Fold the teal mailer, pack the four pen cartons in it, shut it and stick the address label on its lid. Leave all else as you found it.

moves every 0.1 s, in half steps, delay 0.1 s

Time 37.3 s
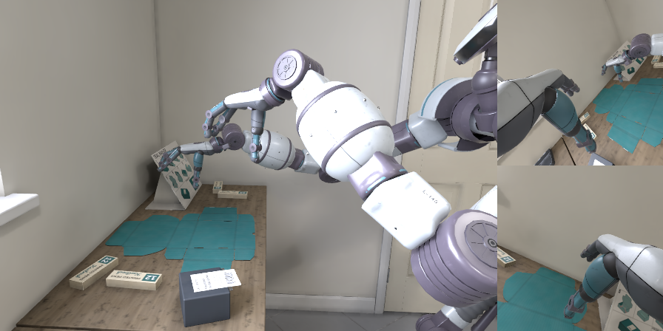C514 R433590555457589487410457505119t521486652i530630654m506630654e585588594 L489541462471594519579534449119t522514652i530370654m506370654e580566364

Re497542436
Re495542435
Re494538431
Re494534428
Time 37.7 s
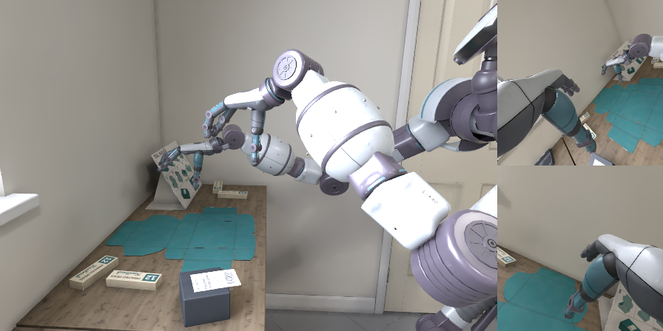C514 R433590555457589486410457505119t521486652i530630654m506630654e584597582 L489541462471594519579534449119t522514652i530370654m506370654e580566364

Re494528425
R500502500e492524429
Re494514453
hold
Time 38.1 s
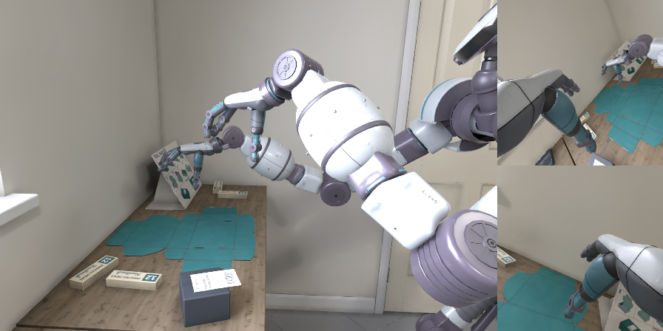C514 R433590555456589487410457505119t521486652i530630654m506630654e582603568 L489541462471594519579534449119t522514652i530370654m506370654e580566364

hold
hold
hold
hold
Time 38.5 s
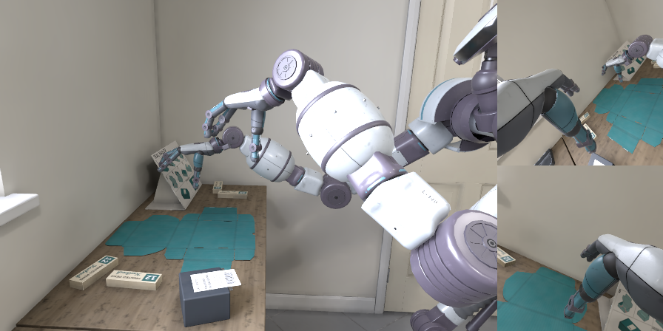C514 R433590555456589487410457505119t521486652i530630654m506630654e582604565 L489541462471594519579534449119t522514652i530370654m506370654e580566364

B500499500
B500494501
B500487501
B500479501
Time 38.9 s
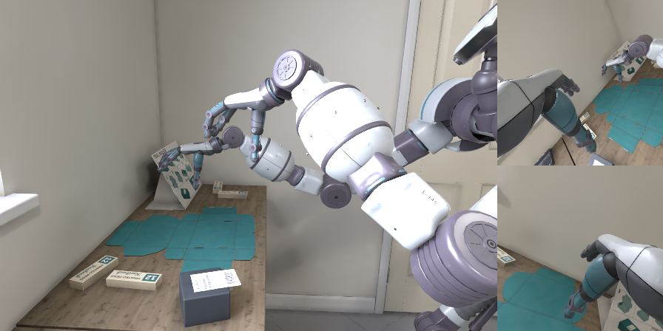C514 R433590556456589487410457505119t521486652i530630654m506630654e582604566 L489541463471594519579535449119t522514652i530370654m506370654e580566365

R500502506 B499473501
B499468502
B500465503
B500464503
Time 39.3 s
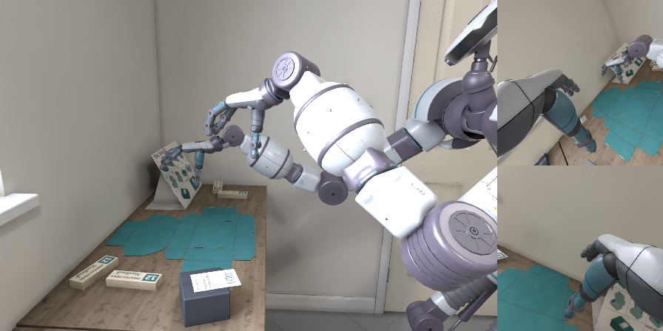C514 R433590566456589487410457505119t521486652i530630654m506630654e582604575 L489541474471594519579534449119t522514652i530370654m506370654e580566374

B500465503
B499467502
B499471502
B499476502
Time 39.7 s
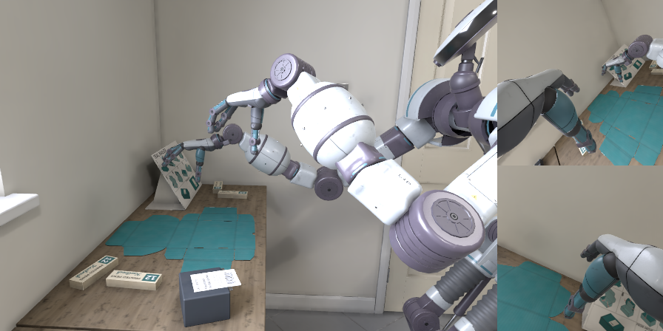C514 R432590579457589487410457504119t521486652i530630654m506630654e580604589 L489541486471594519579534450119t522514652i530370654m506370654e581566387

B500483501
B500491500
hold
hold
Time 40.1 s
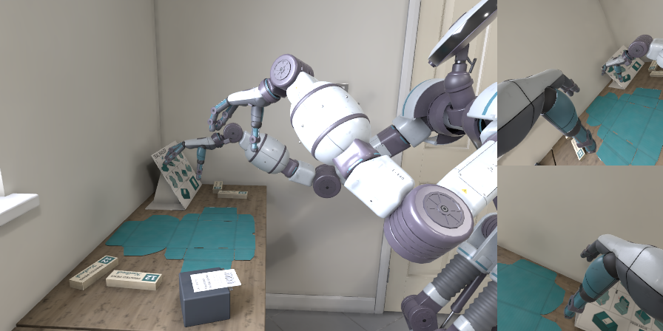C514 R431590585457589486410457504119t521486652i530630654m506630654e580604596 L489541493471594518579534450119t522514652i530370654m506370654e581566395

hold
hold
hold
hold
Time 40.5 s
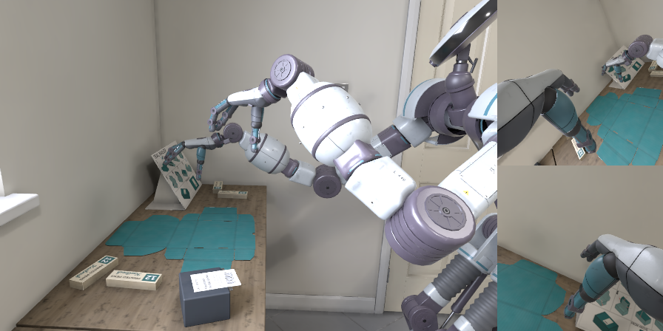C514 R432590584457589487410457504119t521486652i530630654m506630654e580604596 L489541492471594519579534450119t522514652i530370654m506370654e581566395

hold
hold
R484516502 L483516501500498500500
R465536505 L463534504501496501500
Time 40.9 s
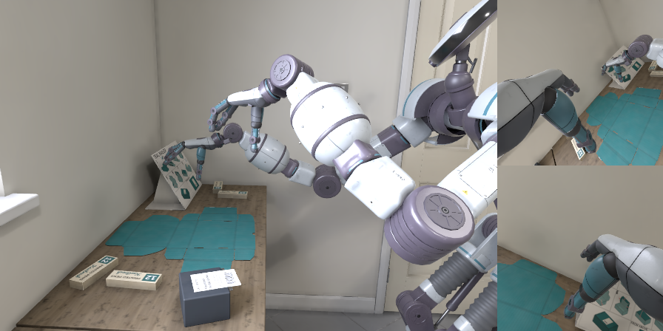C514 R431591584456589487410457504119t521486652i530630654m506630654e580603596 L488542492471594518580535450119t522514652i530370654m506370654e581566395

R442562509 L438560508503492500500
R428576512500502500500 L421572508504488501500
R421584514 L413580511504484501500
R424580514 L411582510504480504500
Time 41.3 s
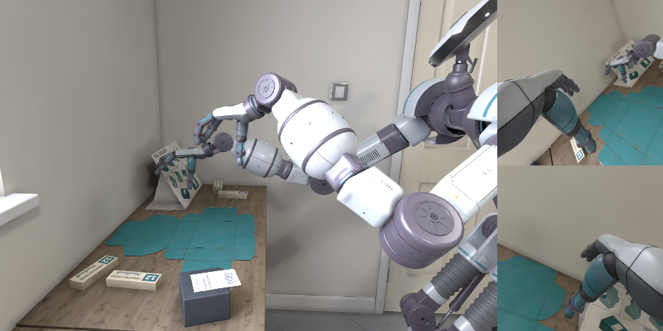C514 R420602586457589486410457504119t521486652i530630654m506630654e576599594 L476553493470593519582535456119t522514652i530370654m506370654e580571399

R440564512500502503500 L411584510504478504500
R456548508 L411584510506478505500
R477524504 L413584511506478505500
R493510502 L411584510506476505500e488530557
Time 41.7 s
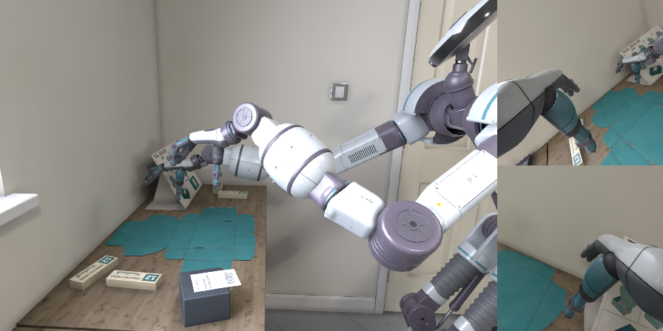C514 R408615588456589487410457505119t521486652i530630654m506630654e569590591 L458570495466592518587538469119t522514652i530370654m506370654e578578409

R499500501 L411584510506476505500
L410584511506476505500
L410584511506476505500
L408584510504476504500
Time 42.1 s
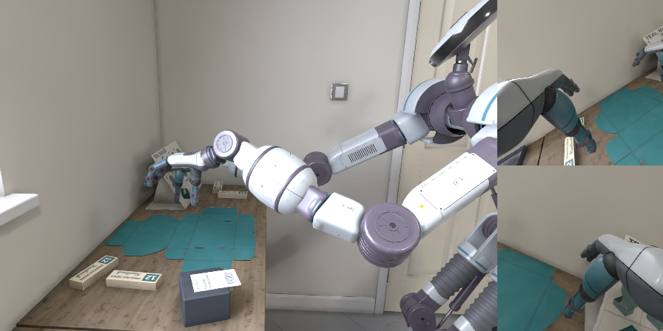C514 R408615588456589487410456505119t521486652i530630654m506630654e568589590 L439587497462591516590540485119t522514652i530370654m506370654e575584421

L410584511504478504500
L410582511504480504500e474494586
L413578511504482504500e471482586
L418572508503484506500e470472590
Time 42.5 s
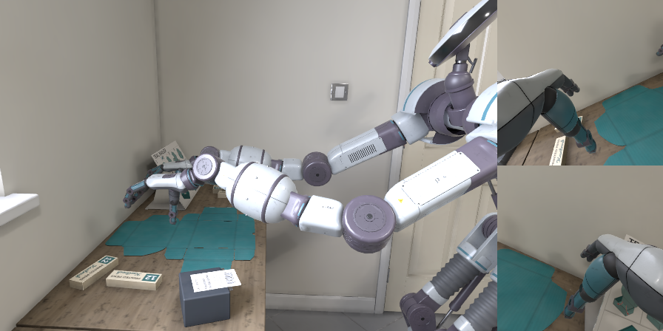C514 R408615588456589487410456505119t521486652i530630654m506630654e568589590 L419605499459590514591542501119t522514652i530370654m506370654e568584443

L434562509502488504500e474470583
L451542506502492504500
L473522502
hold
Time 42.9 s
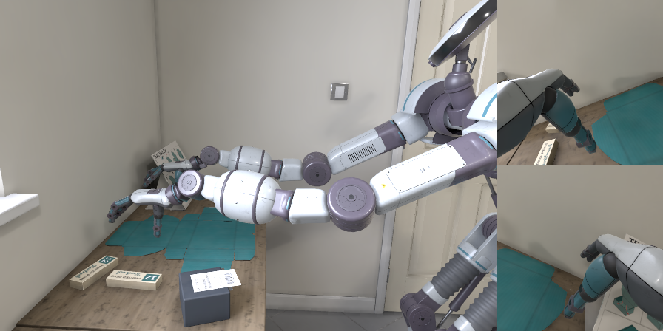C514 R408615588456589487410456505119t521486652i530630654m506630654e568589590 L409615500457589513590543506119t522514652i530370654m506370654e564579454

L499498499
hold
hold
R500518500 L500518500
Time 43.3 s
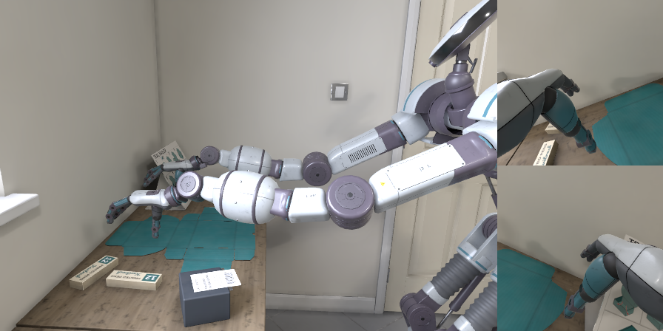C514 R408615588456589487410456505119t521486652i530630654m506630654e568589590 L408615500456589512590543507119t522514652i530370654m506370654e564578456

R500536500 L501536499
R501556501 L501556499
R500558503 L500560497
R503554500 L501554499
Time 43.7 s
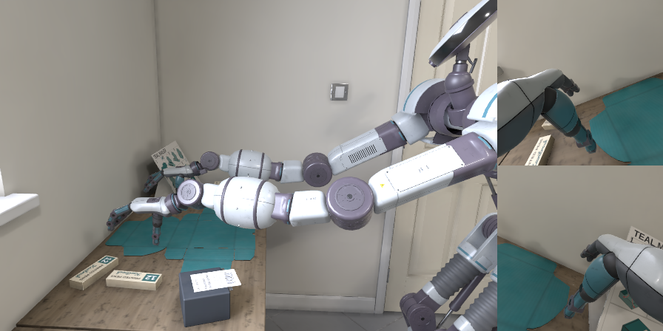C514 R408623588456589487410456505119t521486652i530630654m506630654e568590590 L408623500456589512590543507119t522514652i530370654m506370654e565579458

R503542500 L503542500
R504530498 L503528503
R504524498 L504524501
R501516499 L503516500
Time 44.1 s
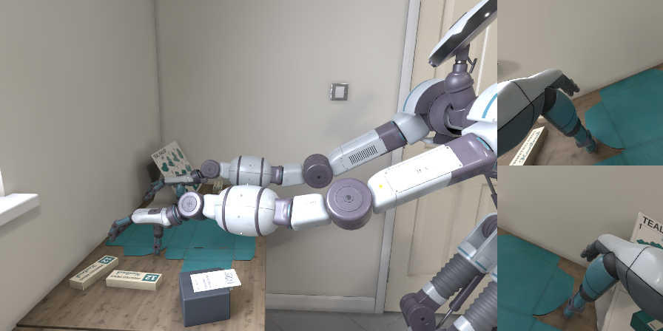C514 R409631588456589487410456505119t521486652i530630654m506630654e569591589 L409630500456589512590543507119t521513652i530370654m506370654e565581461

R500512500
Lt501503499
Lt501504499
Rt500498499 Lt501505499
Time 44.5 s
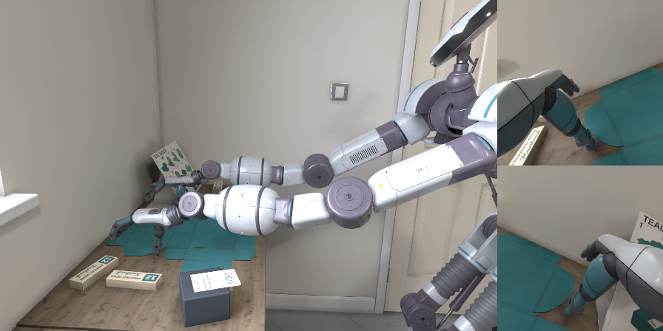C514 R409631588456589487410457505119t521488652i530630654m506630654e569591589 L410630500457589513590542507119t521511653i530370654m506370654e565580461

R501508493 L502512504
R509506481t500497499 L508506515t501506498
R519504471t501497499 L514504526t502507498
R527504468500502500500 L519504532t503507498
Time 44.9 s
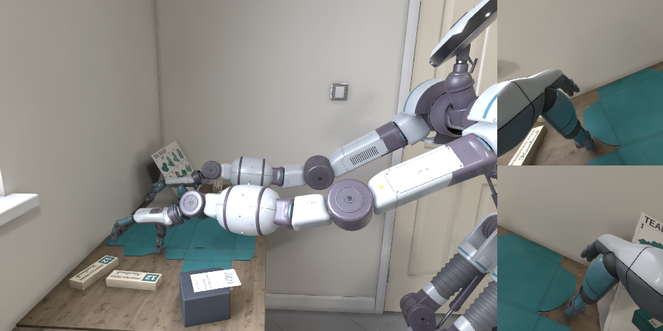C514 R411631585457589487410457505119t520487652i530630654m506630654e571595588 L411630503457589512590542506119t520513652i530370654m506370654e566582461

R538504478t503497499 L531504532
R551504493499502501500t503497499 L543506530t503504499e529548472
R561504508499502501500 L554506524501502501500t502502499e537556461
R567504514 L562506522e540558461
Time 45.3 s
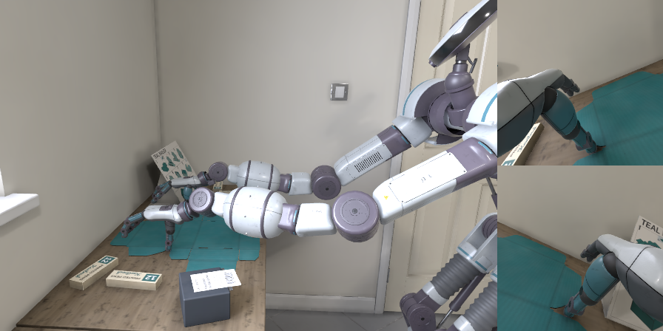C514 R420631583456589488410457506119t523487652i530630654m506630654e580606589 L419630508456589513590543506119t522516651i530370654m506370654e571591456

R567506516500504500500 L566506521500504500500t501502499
R567506519t499497499 L566506523t503502499
R567506516500502500500t499497498 L566506521t502502499
R567506519500502500500t499497498 L564506522500502500500t503502499
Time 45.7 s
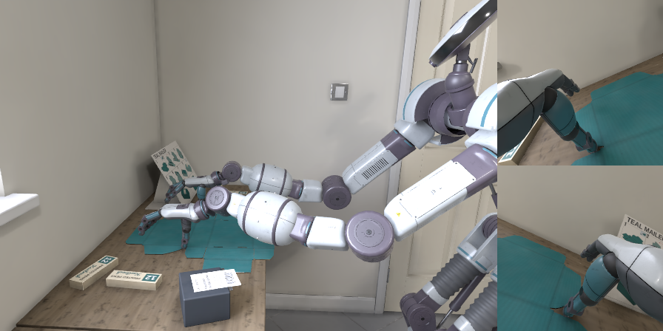C514 R432631586456589488410457508119t523487651i530630654m506630654e589614591 L430630512457589513590543505119t524514651i530370654m506370654e577599451

R567506519500502500500t500499499 L564506522500504500500t501501500
R566506521500502500500t499501500 L562506525t499500500e533534476
R556506528500502500500t498503501 L552506535500502500500t498499500
R540506546t503503501 L537506548500502500500t499499500
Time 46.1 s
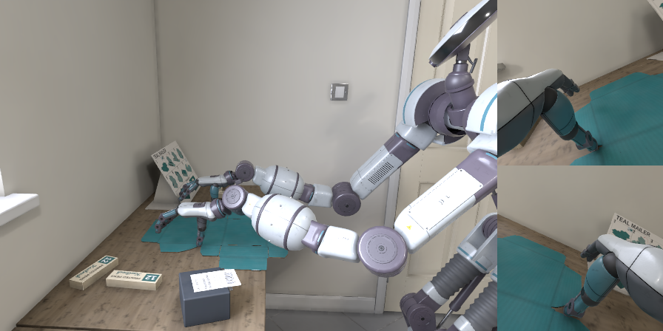C514 R445631590456589489410457509119t523489651i530630654m506630654e601623595 L442630517457589514590543503119t524512652i530370654m506370654e584607446

R524504562t500502501 L523506563t499499500
R513504570 L513504570t502498500
R509504569t497501500 L511504573
R509504569t497500500 L511504568t506499500
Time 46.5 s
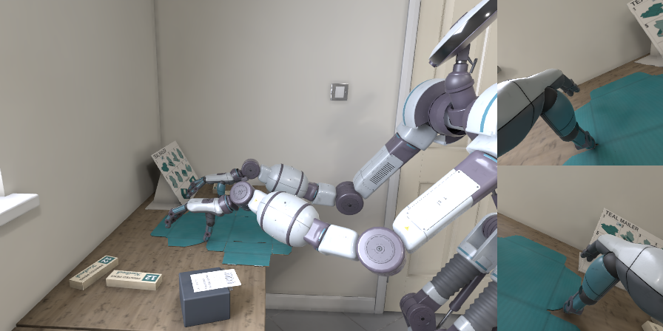C514 R450631601456589489410457510118t525492652i530630654m506630654e606624602 L447630528457589514590543502118t522509652i530370654m506370654e586609451

R519502559t496500500 L519504556t506501500e504504534
R531502540 L532502539t504501500e512512514
R533502520 L533502520t502502500
R520502505t499499499 L520502508
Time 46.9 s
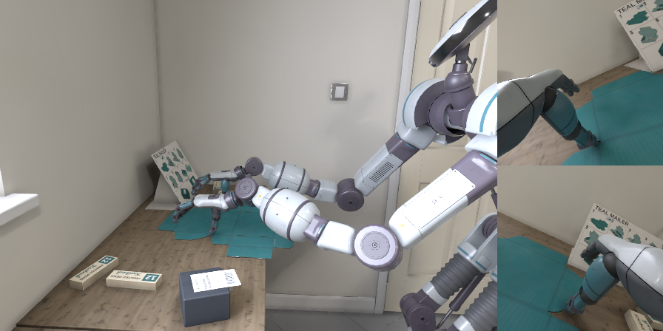C514 R455631612456589489410457510115t522494653i530630654m506630654e612624610 L452631539457589514590543502116t526507652i530370654m506370654e587611458

Lt500502499
Rt500498499 Lt499501499
R499502501t501497501
Rt501496501
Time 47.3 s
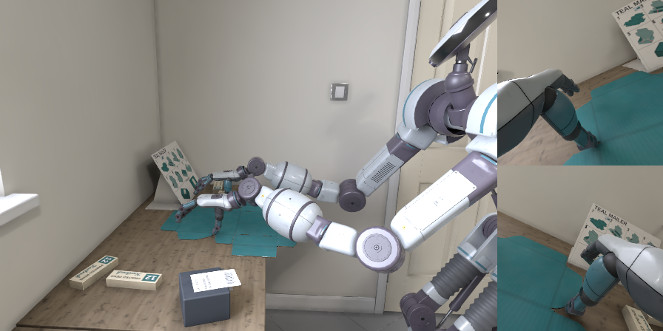C514 R456631612456589489410457510117t521492652i530630654m506630654e612624611 L453631539457589514590543502118t526508651i530370654m506370654e588612458

hold
Rt500494497 Lt499500500
Rt500494497 Lt498500500
Rt500494497
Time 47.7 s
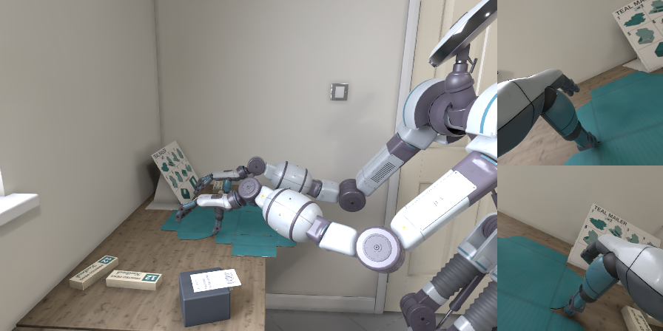C514 R456631612456589489410457510119t522490652i530630654m506630654e612624611 L453631539457589514590543503118t526508651i530370654m506370654e588612458

Rt500496499
Rt501498500 Lt498500500
Rt501500500
Rt501501500 Lt498500500
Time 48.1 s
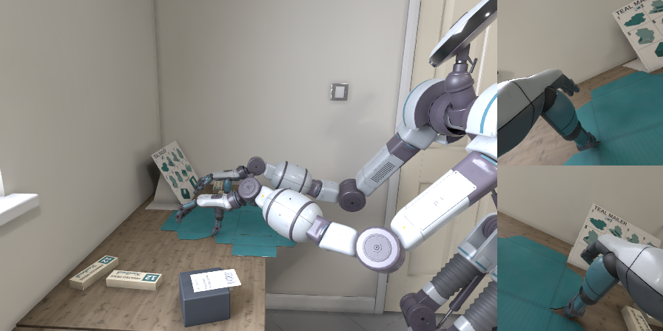C514 R456631612456589489410457510119t522488651i530630654m506630654e612624611 L453631539457589514590543503117t524508651i530370654m506370654e588612458

Rt501502501
Rt501503501
Rt501504501 Lt498500500
hold
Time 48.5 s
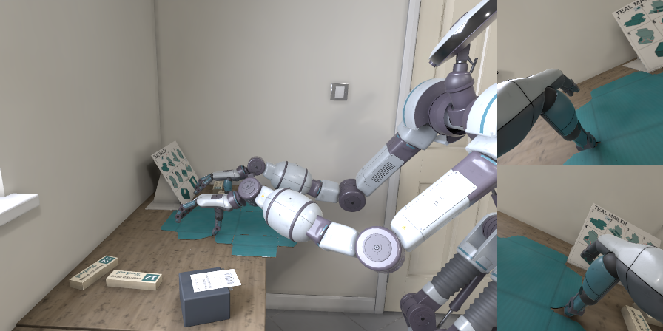C514 R456631612456589489410457510119t522490652i530630654m506630654e612624611 L453631539457589514590543503117t523508651i530370654m506370654e588612458

hold
hold
hold
hold
hold
Rt500499500
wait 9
Lt498500500
hold
hold
R500500500t499501501 L500500500
R500480500t499508502i500497501m500496500 L500492500
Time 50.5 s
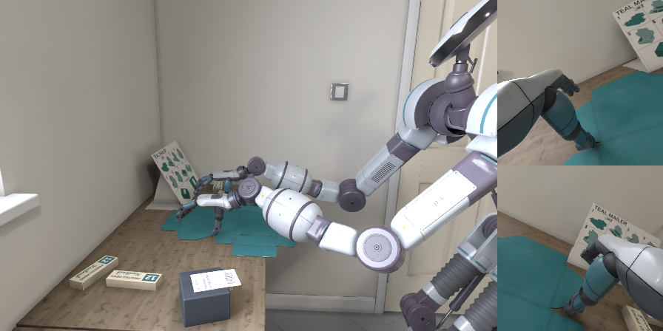C514 R456631612456589489410457510118t522492653i530630654m506630654e612624611 L453631539457589514590543503117t522507652i530370654m506370654e588612458

R501458499501498501500t499508501i500493501m500493500 L499480499
R517436491507490504500t500505500i500490501m500490500 L496466496506500500500t500504501
R538436480514482505500t500501499i500489500m500489500 L494464492510502498500t500505501
R557456471521470506500t500502499i500491499m500490500 L492476485518502495500t501505500
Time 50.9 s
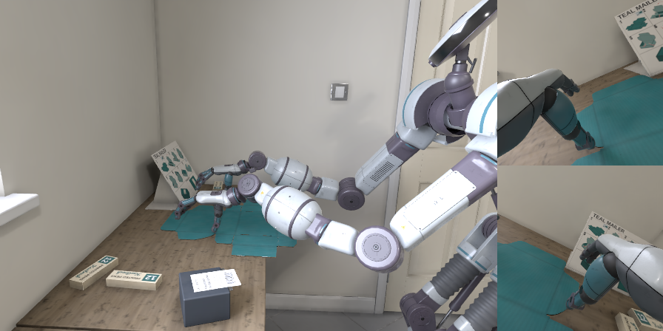C514 R458622611455589491411455505102t522499654i530620655m506622654e612623613 L452626538457589516590543504119t521510652i530370654m506370654e587611458

R567480464527462506500t500503500i500496500m500495500e554494565 L489490479522502494500
R574496462530458506500t500504500i500499500m500499500e563490570 L488504475527502492500
R575498458529458508500t500513501i500493501m500496500e563484573 L487506476529502492500
R577496459529458508500t500502500i500498500m500499500 L486508474529502492500
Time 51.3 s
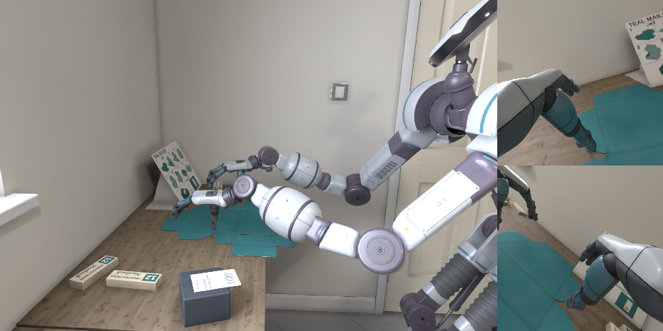C514 R473617603452587497417453470089t522504653i530613655m506615654e625621629 L450625535462586533593537509119t522514652i530370654m506370654e587611453

R577500459529458508500t500507500i500494500m500496500 L488510475529504492500
R575498461530458506500t500494499i500503499m500501500 L488510475529504492500
R577498459530458506500i500503500 L487508476529502492500
R577498459530458506500m500501500 L486510474528502491500
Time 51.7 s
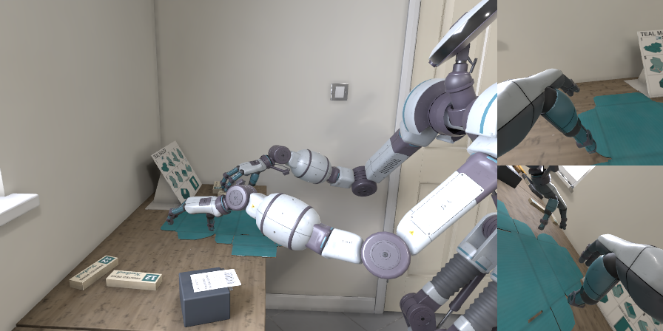C514 R486617596448585501430458442085t522507653i530611655m506613654e634616640 L448626531468581549594530513119t522514652i530370654m506370654e588611450

R577498462527458506500 L486510474527502492500e498492473
R575498461527458506500 L486510474528502493500
R575498461530458506500e527448556 L487508476529502492500
R577498459530458506500e524450550 L486510474529502492500
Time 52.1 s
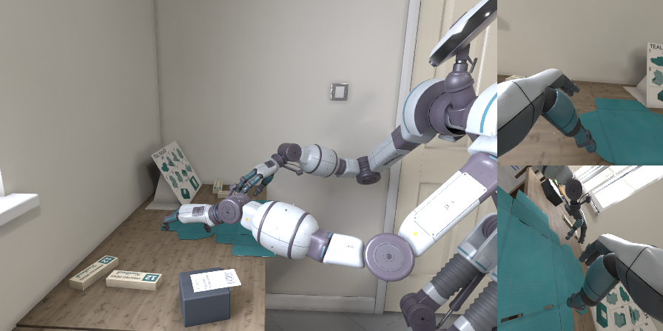C514 R501616589442582503452469418090t522503653i530614655m506613654e642606653 L446627527473571564596522517119t522514652i530370654m506370654e588610445

R578500461530458506500e521450547 L485508475529502492500
R581506455530460509500e524454542 L487510476529502492500
R582516445529462513500e529468530 L487510476529502492500
R581532431522470521500e545500507 L488510475527502492500
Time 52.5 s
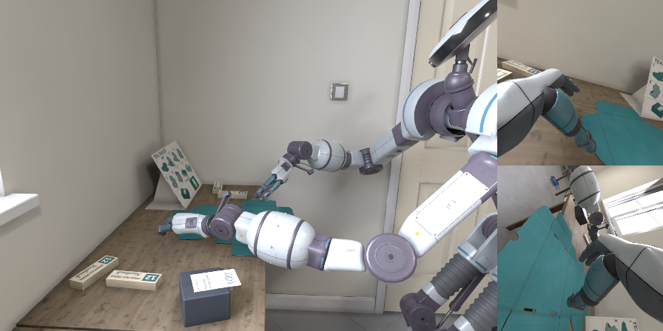C514 R517616580436577504478486403090t522503653i530614655m506613654e647597662 L443629523478558578597512519119t522514652i530370654m506370654e587609441

R577550421516482526500 L488512478525502494500
R568562419509492531500 L490510482522502494500
R556562423505498532500 L491508486521502495500
R542552438501500528500e576574440 L494504489515502495500
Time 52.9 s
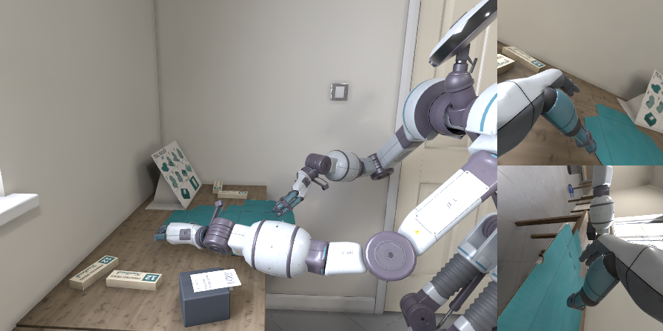C514 R532627563421561503491494401090t522503653i530614655m506613654e662606657 L441630518482544588598504518119t522514652i530370654m506370654e585607441

R531538455501500520500e559556449 L495504490511500497500
R516518477e533528471 L497502494
R505508491500500503500e512508490 L499502499503500500500
Re501500501
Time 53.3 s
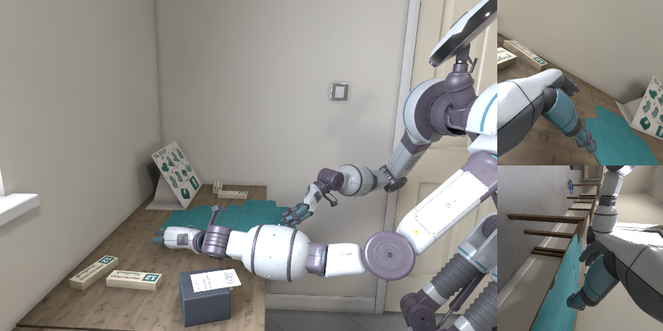C514 R536631557415553504492494401090t522503653i530614655m506613654e670614650 L440630517483539590598502518119t522514652i530370654m506370654e585607442

hold
hold
R501514499 L499502501
R503530497 L500506503
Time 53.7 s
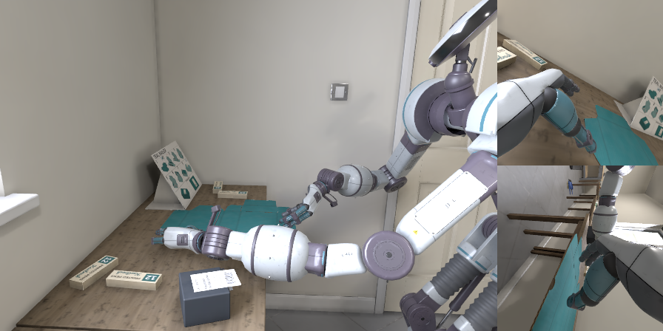C514 R535632557415553504492493401090t522503653i530614655m506613654e670614650 L440631517483539591598502518119t522514652i530370654m506370654e585607443

R501536499 L499510504
R500530500 L499510504
R499524501 L500510503
R499522501 L500510503
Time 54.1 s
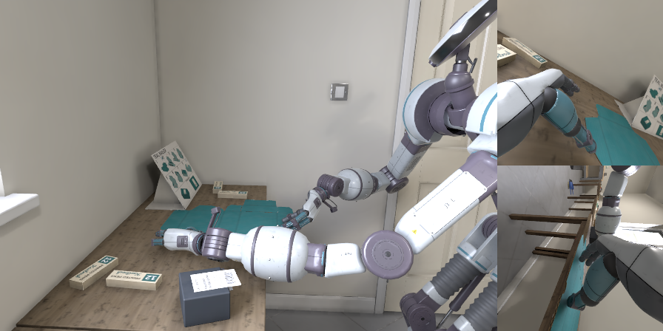C514 R536638557415553504491493401090t521503653i530614655m506613654e671615649 L440632518483539591598502518119t522514652i530370654m506370654e585607444

R497520500 L499510501
R497520500t500500501 L497508503
Ri500499500 L499506501
R500506500
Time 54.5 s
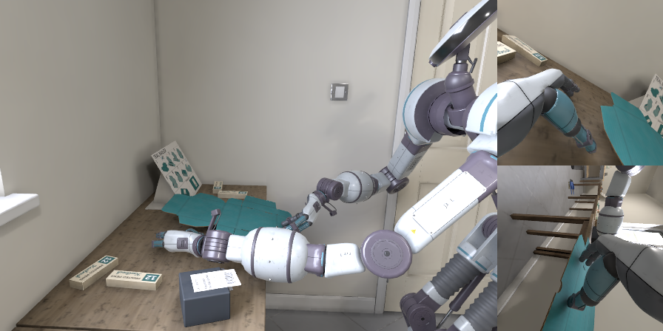C514 R535642557415553504491493401090t521503653i530614655m506613654e672615648 L440634519483539591598502518119t522514652i530370654m506370654e585607445

Rt501500500
Rt501503500i500499500m500499500
Rt501509500i500495500m500497500
Rt501515501i500491501m500495500 L499500510
Rt501511500 L497502527
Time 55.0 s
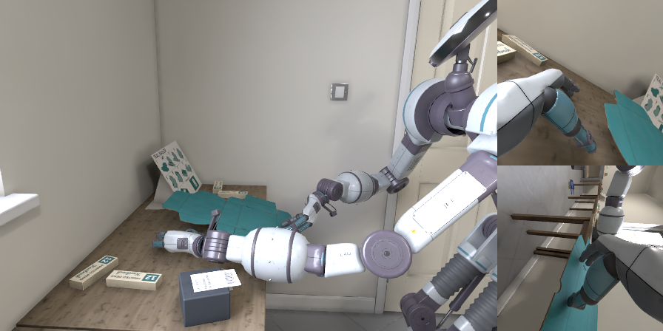C514 R535642557415553504491493401087t521505654i529612655m506612654e672615648 L440634519483539591598502518119t522514652i530370654m506370654e585607445

Rt501503500i500498500m500499500 L494502544
Rt500496500i501502500m500502500 L493502554
Rt500493500i501504499 L492502555
Rt500493500m500502500 L493502551
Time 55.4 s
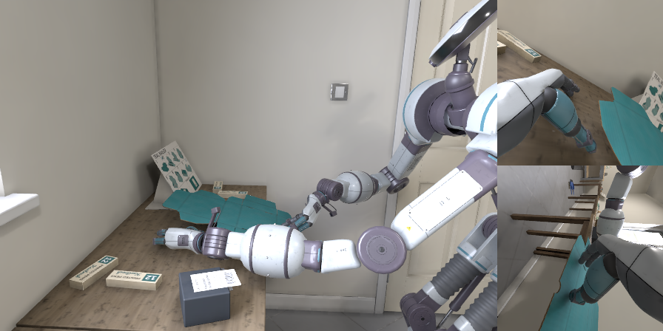C514 R535642557415553504491493401074t521514654i529607655m506610654e672615648 L439635526483539591598502518119t522514652i530370654m506370654e583606450

R500498500i500504500m500502500e501502499 L495502537e489490520
R500492500t500496500i500503500e501502499 L498502517
R497482500e497500500
R493468499t501497500e489498503
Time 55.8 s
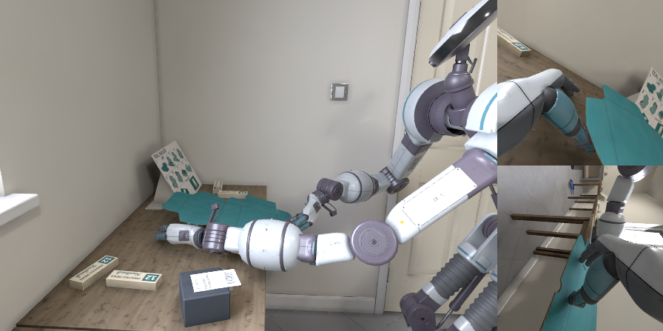C514 R535641557415553504491493401084t521507654i530611655m506612654e672615648 L438635534483539591598502518119t522514652i530370654m506370654e581605455

R482458499499502501500t500497499i500502500m500501500e483506495 L500500500
R467452500496508502500
R445456500490518502500
R424468499486526503500t500499500 Lt499500500
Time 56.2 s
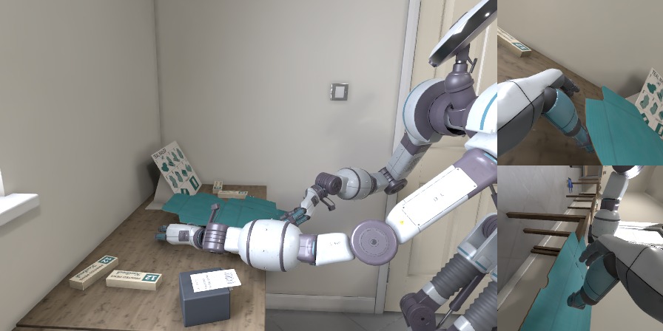C514 R532634557415553505490492401089t521504653i530613655m506613654e669617647 L438635534483539591598502518119t522514652i530370654m506370654e581605455

R414480498486530503500
R418488500489526503500e463568391
R434496501492518503500
R453504503496510502500 Lt501500500
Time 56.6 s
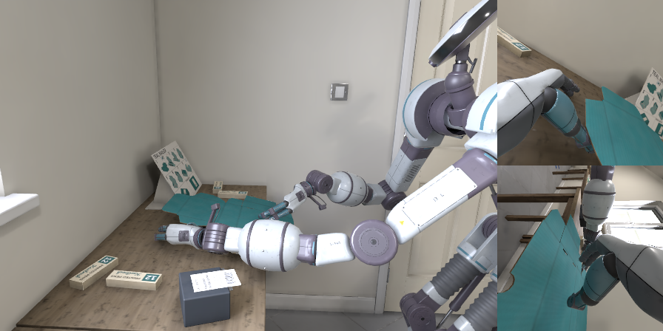C514 R516629557416552515472483405090t521503653i530613655m506613654e662630628 L438635533483539591598502518119t521514652i530370654m506370654e581605455

R473514502
R489520500
R499526499 Lt501501500
R500528500
